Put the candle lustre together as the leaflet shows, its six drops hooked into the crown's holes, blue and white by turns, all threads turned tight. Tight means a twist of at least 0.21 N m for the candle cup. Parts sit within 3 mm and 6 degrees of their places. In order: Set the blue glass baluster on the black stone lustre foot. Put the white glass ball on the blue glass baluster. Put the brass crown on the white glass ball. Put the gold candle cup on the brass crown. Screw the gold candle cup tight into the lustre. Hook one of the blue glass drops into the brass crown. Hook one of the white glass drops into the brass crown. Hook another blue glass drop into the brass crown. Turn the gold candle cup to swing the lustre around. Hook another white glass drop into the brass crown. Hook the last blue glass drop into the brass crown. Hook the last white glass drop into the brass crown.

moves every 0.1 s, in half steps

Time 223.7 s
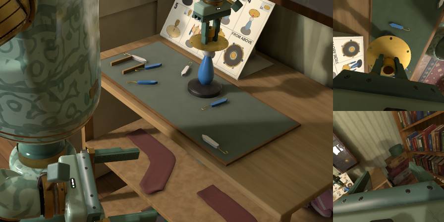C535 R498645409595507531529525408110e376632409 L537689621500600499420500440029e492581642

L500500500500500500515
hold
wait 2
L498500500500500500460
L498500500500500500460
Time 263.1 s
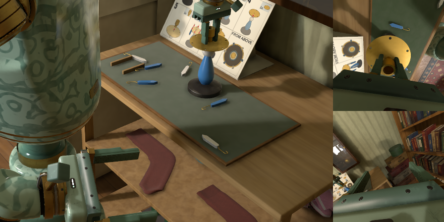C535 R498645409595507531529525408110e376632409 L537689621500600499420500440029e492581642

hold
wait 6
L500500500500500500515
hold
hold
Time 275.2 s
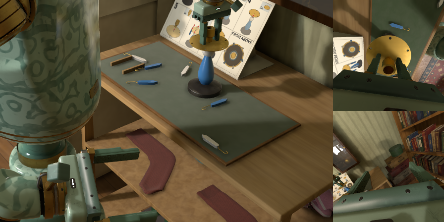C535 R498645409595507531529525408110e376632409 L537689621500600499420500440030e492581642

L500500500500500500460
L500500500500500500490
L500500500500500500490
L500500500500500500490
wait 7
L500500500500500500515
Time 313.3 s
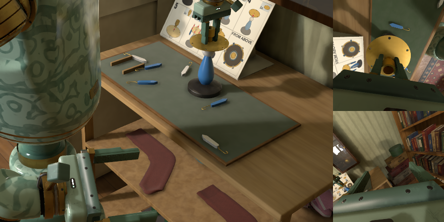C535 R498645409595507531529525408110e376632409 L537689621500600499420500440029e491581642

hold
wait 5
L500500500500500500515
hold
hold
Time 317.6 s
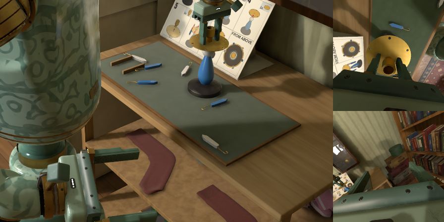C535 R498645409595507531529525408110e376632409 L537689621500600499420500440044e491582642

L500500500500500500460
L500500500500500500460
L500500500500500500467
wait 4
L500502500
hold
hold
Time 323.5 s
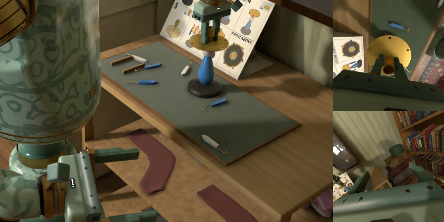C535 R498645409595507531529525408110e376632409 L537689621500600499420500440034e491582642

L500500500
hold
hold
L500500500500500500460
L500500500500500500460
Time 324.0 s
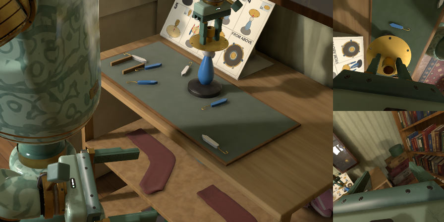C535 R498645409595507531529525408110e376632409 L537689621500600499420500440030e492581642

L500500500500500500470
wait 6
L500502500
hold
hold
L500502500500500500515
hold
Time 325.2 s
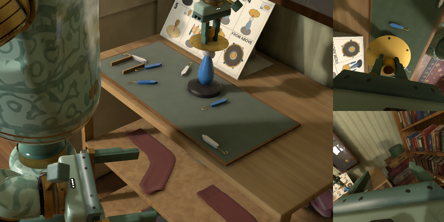C535 R498645409595507531529525408110e376632409 L537689621500600499420500440040e492581642

L498500500
hold
hold
hold
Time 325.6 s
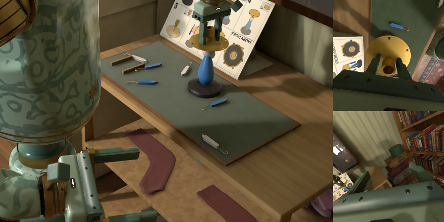C535 R498645409595507531529525408110e376632409 L537689621500600499420500440044e492581642

L500500500500500500460
L500500500500500500460
L500500500498500500471
hold
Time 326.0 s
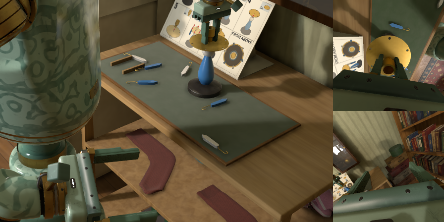C535 R498645409595507531529525408110e376632409 L537689621500600499420499440029e491581642

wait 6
L500502500
hold
L500502500500500500500
hold
hold
L500502500500500500515
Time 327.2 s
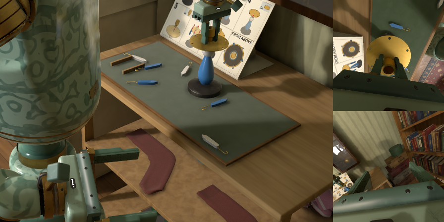C535 R498645409595507531529525408110e376632409 L537689621500600499420500440034e491582642

hold
L500500500
hold
L498500500500500500460
L498500500500500500460
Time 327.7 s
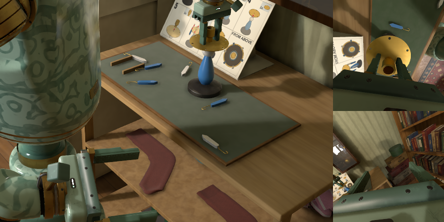C535 R498645409595507531529525408110e376632409 L537689621500600499420500440030e491581642

L500500500500500500471
hold
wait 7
L500502500500500500515
L500500500
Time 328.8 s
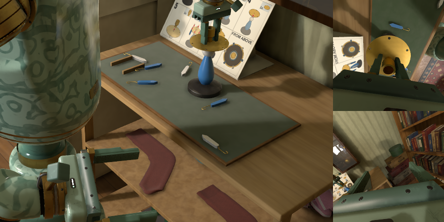C535 R498645409595507531529525408110e376632409 L537689621500600499420500440044e492581642

hold
hold
L498500500500500500460
L498500500500500500460
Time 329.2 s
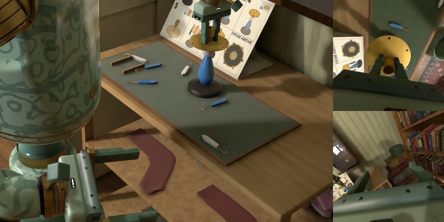C535 R498645409595507531529525408110e376632409 L537689621500600499420500440029e492581642

L500500500500500500470
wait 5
L498502500
hold
hold
L500502500500500500515
L500500500
hold
hold
hold
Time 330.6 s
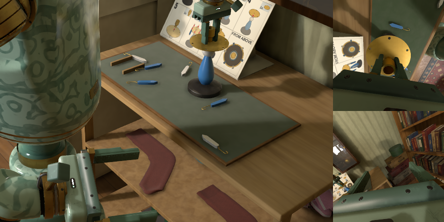C535 R498645409595507531529525408110e376632409 L537689621500600499420500440037e492581642

hold
hold
hold
L498500500500500500460
L498500500500500500460
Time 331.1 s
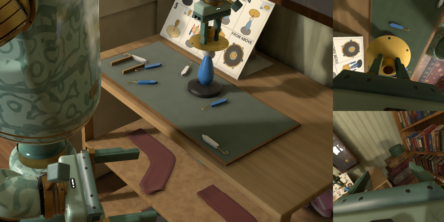C535 R498645409595507531529525408110e376632409 L537689621500600499420500440029e492581642

L500500500500500500464
hold
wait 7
L500502500500500500515
L500500500
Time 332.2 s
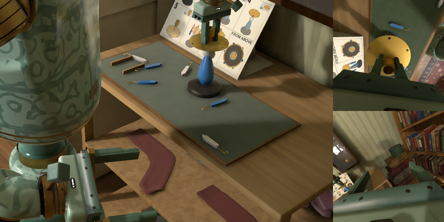C535 R498645409595507531529525408110e376632409 L537689621500600499420500440031e492581642

hold
hold
L498500500500500500460
L498500500500500500460
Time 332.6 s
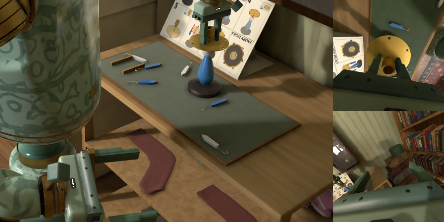C535 R498645409595507531529525408110e376632409 L537689621500600499420500440029e492581642

L500500500500500500461
hold
hold
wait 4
L500502500500500500515
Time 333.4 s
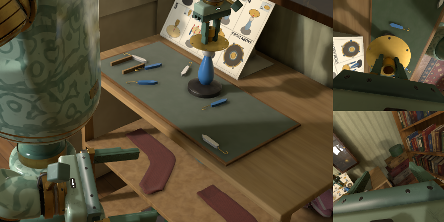C535 R498645409595507531529525408110e376632409 L537689621500600499420500440030e492581642

hold
L498500500
hold
L500500502500500500460
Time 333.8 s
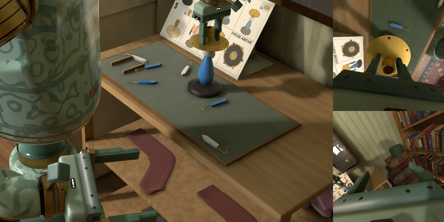C535 R498645409595507531529525408110e376632409 L537689621500600499420500440042e492581642

L500500502500500500460
L500500500500500500471
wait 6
L500502500
hold
hold
L500502500500500500515
hold
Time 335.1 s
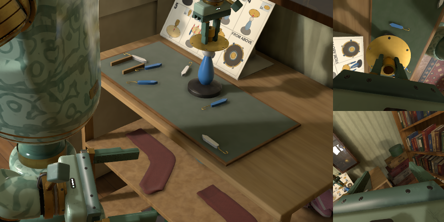C535 R498645409595507531529525408110e376632409 L537689621500600499420500440040e492581642

L500500500
hold
L500500500500500498460
L500500500500500498460
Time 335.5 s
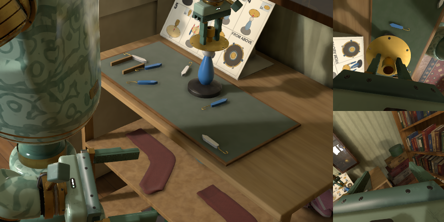C535 R498645409595507531529525408110e376632409 L537689621501600499420500440030e492581642

L498500500498500500460
L498500500498500500490
L498500500500500500490
L498500500500500500490
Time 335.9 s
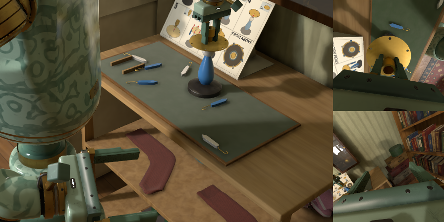C535 R498645409595507531529525408110e376632409 L537689621500600499420500440029e491581642

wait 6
L500502500
hold
hold
hold
L498502502500500500515
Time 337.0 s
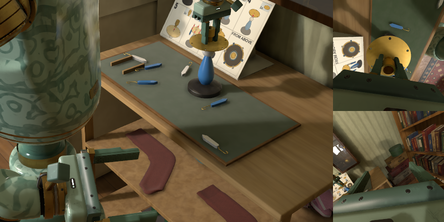C535 R498645409595507531529525408110e376632409 L537689621500600499420500440029e491581642

L498500502
hold
hold
L500500500500500500460
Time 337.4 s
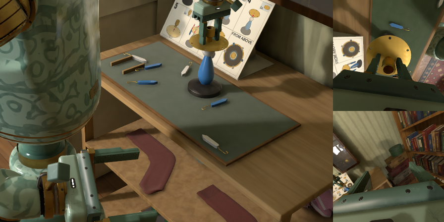C535 R498645409595507531529525408110e376632409 L537689622500600499420500440044e491581642

L500500500500500500460
L500500500500500500460
L500500500500500500490
L500500500500500500490
L500500500500500500490
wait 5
L500502500
hold
hold
L500502500500500500515
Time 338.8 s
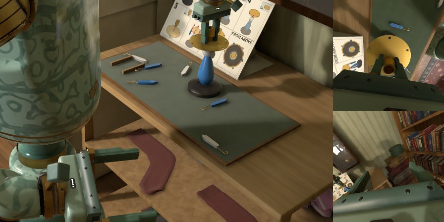C535 R498645409595507531529525408110e376632409 L537689622500600499420500440029e491581642

hold
L500500500
hold
L500500500500500500460
L500500500500500500460
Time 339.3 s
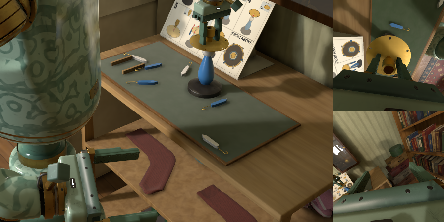C535 R498645409595507531529525408110e376632409 L537689622500600499420500440036e491581642

L500500500500500500465
L500500500
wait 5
L500502500
hold
hold
L500502500500500500515
hold
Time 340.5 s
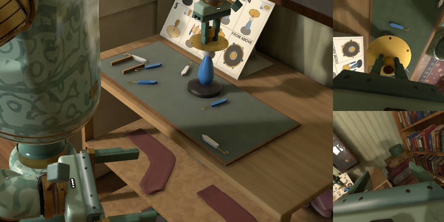C535 R498645409595507531529525408110e376632409 L537689621500600499420500440042e492581642

L500500500
hold
hold
L498500500500500500460
L498500500500500500460
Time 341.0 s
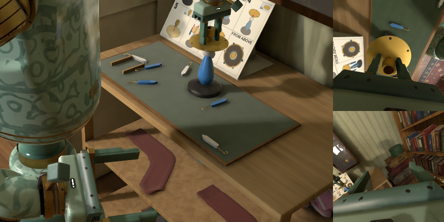C535 R498645409595507531529525408110e376632409 L537689621500600499420500440029e492581642

L500500500500500500471
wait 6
L500502500
hold
hold
L500502500500500500515
hold
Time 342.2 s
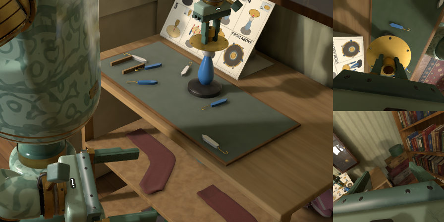C535 R498645409595507531529525408110e376632409 L537689621500600499420500440037e492581642

hold
hold
L498500500500500500460
L498500500500500500460
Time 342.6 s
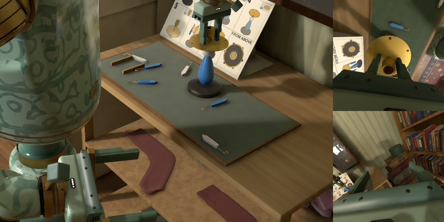C535 R498645409595507531529525408110e376632409 L537689621500600499420500440029e492581642

L500502500498500500471
hold
hold
L500500500500500500500
hold
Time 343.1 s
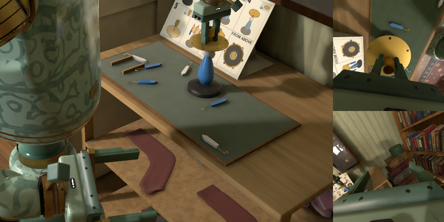C535 R498645409595507531529525408110e376632409 L537689621500600499420500440029e492581642

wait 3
L500502500
hold
hold
L500502500500500500515
hold
hold
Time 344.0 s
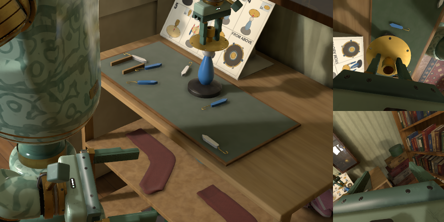C535 R498645409595507531529525408110e376632409 L537689621500600499420500440044e492581642

hold
L498500500500500500460
L500500500500500500460
L500502500500500500464
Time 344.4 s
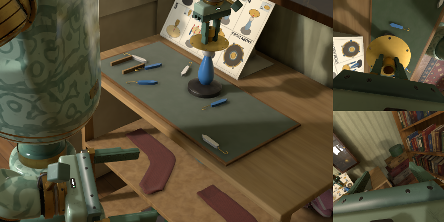C535 R498645409595507531529525408110e376632409 L537689621500600499420500440029e492581642

hold
hold
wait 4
L500502500500500500515
hold
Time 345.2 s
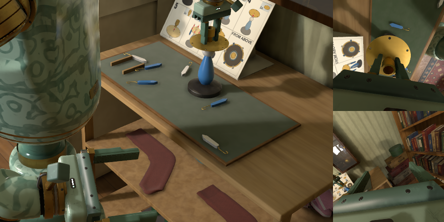C535 R498645409595507531529525408110e376632409 L537689621500600499420499440044e492581642

hold
hold
L500500502500500498460
L500500502500500498460
L500500500498500500464
